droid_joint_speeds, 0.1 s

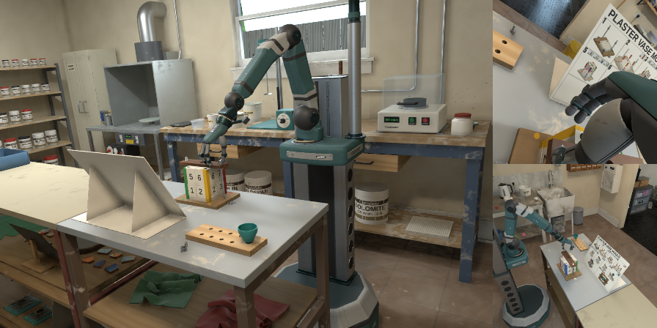R joints 23 6 129 9 -1, 490 -169 998, -1 -1 -100, 92 -38 0, 46, tips 12 12 125, 24 73 126, 6 74 125. Torso joints 612. Base. Camera 1556 731 1346, -79 -56 -26, -56 82 -8

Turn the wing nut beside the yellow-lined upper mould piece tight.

[0.13, 0.12, -0.15, 0.05, 0.00, 0.68, 0.012, 0.028, -0.003, 0.000, 0.000, 0.000, 0.000, 0.000, 0.000, 0.000, 0.000, 0.000, 0.00]
